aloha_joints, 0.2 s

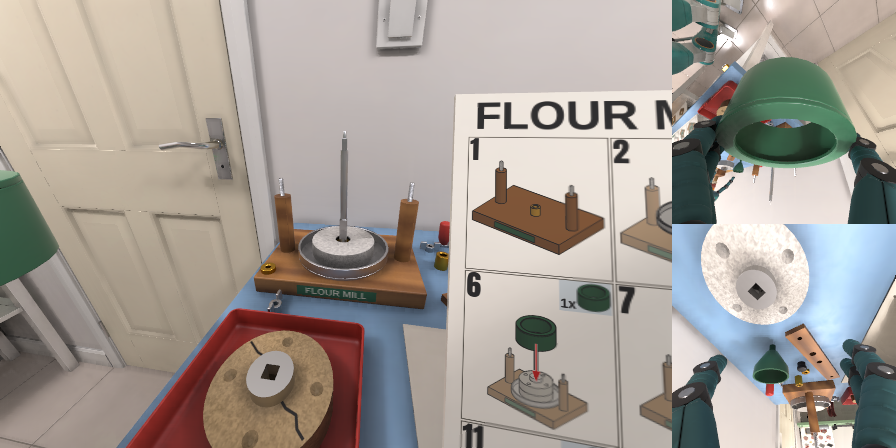R joints 98 104 -124 83 -30 54 -3, 391 -536 914, 25 41 -88, -86 52 0, 126, tips 0 -73 145, 12 72 147, -12 71 147. L joints 96 100 -86 129 -69 49 71, 389 233 1022, 23 -44 -87, 89 45 1, 125, tips 0 74 145, 12 -68 147, -12 -69 147. Torso joints 478. Base. Head -14 24. Camera 198 -23 1067, 88 -23 -41, -25 -97 0
[1.668, 1.743, -1.499, 2.257, -1.211, 0.860, 1.235, 0.99, 0.000, 0.074, 0.145, 0.012, -0.068, 0.147, -0.012, -0.069, 0.147, 1.709, 1.817, -2.170, 1.453, -0.528, 0.937, -0.049, 1.00, 0.000, -0.073, 0.145, 0.012, 0.072, 0.147, -0.012, 0.071, 0.147, 0.478, 0.000, 0.000, 0.000, -0.250, 0.420]

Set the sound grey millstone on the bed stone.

[1.668, 1.743, -1.498, 2.257, -1.210, 0.861, 1.235, 0.88, 0.000, 0.036, 0.151, 0.012, -0.042, 0.150, -0.012, -0.026, 0.150, 1.644, 1.830, -2.181, 1.403, -0.455, 0.873, -0.038, 1.00, 0.000, -0.072, 0.145, 0.012, 0.072, 0.147, -0.012, 0.071, 0.147, 0.479, 0.000, 0.000, 0.000, -0.250, 0.420]
